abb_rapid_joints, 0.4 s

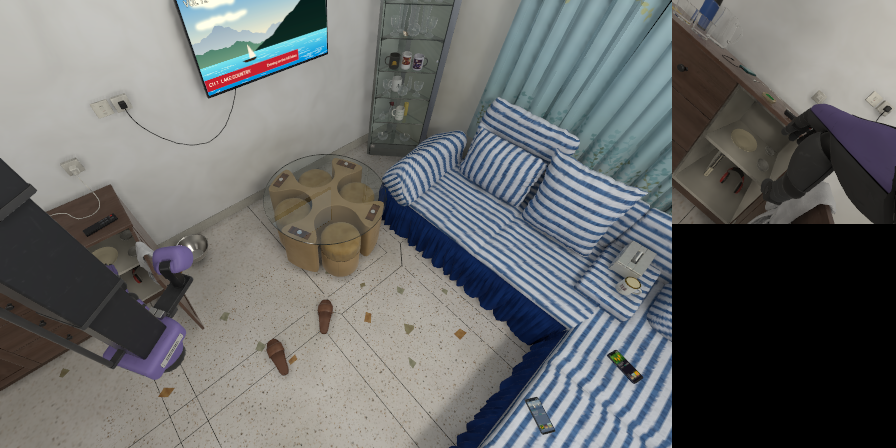R joints -67 31 104 0 -69 -1, 257 630 837, 19 44 -88, 35 81 48, 71, tips 15 5 122, 21 90 123, 4 90 123, -12 91 119, -28 91 104. Torso joints 15. Base. Camera -138 -677 2237, 59 18 -79, 29 -96 0
MoveAbsJ [-66.7,30.9,103.8,0.4,-69.0,-0.5], vmax, fine, tool0;
g_MoveTo 70.5;
Set_thumb [15.3,4.5,122.3];
Set_index [21.2,90.0,122.6];
Set_middle [3.8,90.1,122.9];
Set_ring [-12.4,90.8,119.3];
Set_little [-28.0,90.8,103.6];
Set_torso [14.7];
Set_base [0.0,0.0,0.0];

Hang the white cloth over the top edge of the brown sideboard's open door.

MoveAbsJ [-66.8,30.8,105.0,-0.4,-69.7,0.5], vmax, fine, tool0;
g_MoveTo 70.8;
Set_thumb [15.3,3.9,122.5];
Set_index [21.2,90.2,122.8];
Set_middle [4.3,89.5,123.3];
Set_ring [-12.4,90.9,119.2];
Set_little [-27.8,90.4,104.1];
Set_base [0.2,-0.1,0.0];
